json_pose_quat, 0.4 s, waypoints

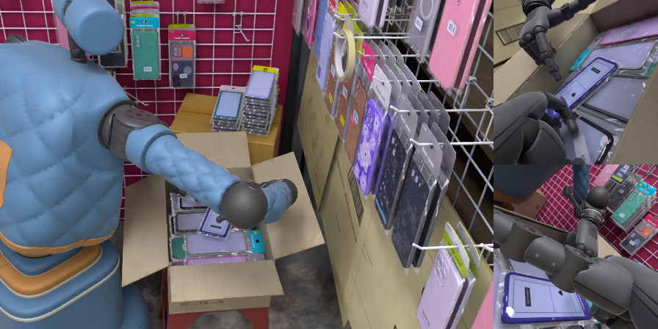R 418 -336 602, 4 28 -96, 10 95 28, 44, tips 125 10 37, 29 101 125, 6 41 65, -13 37 59. L 398 -176 560, 1 -5 -100, -40 91 -5, 18, tips 17 -22 108, 26 -69 109, 6 -44 75, -13 -40 67. Camera -500 -1155 1684, 61 52 -60, 68 -73 6
{"right": {"position": [0.418, -0.336, 0.602], "rotation": [0.010, 0.052, 0.989, 0.141], "gripper": 0.044, "thumb": [0.125, 0.010, 0.037], "index": [0.029, 0.101, 0.125], "middle": [0.006, 0.041, 0.065], "ring": [-0.013, 0.037, 0.059]}, "left": {"position": [0.398, -0.176, 0.560], "rotation": [0.001, 0.207, -0.978, 0.025], "gripper": 0.018, "thumb": [0.017, -0.022, 0.108], "index": [0.026, -0.069, 0.109], "middle": [0.006, -0.044, 0.075], "ring": [-0.013, -0.040, 0.067]}}

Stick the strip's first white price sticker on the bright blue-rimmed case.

{"right": {"index": [0.029, 0.100, 0.125]}, "left": {"position": [0.396, -0.174, 0.560], "rotation": [0.000, 0.205, -0.978, 0.026], "gripper": 0.017, "thumb": [0.017, -0.023, 0.108], "index": [0.026, -0.068, 0.109], "middle": [0.006, -0.044, 0.074]}}
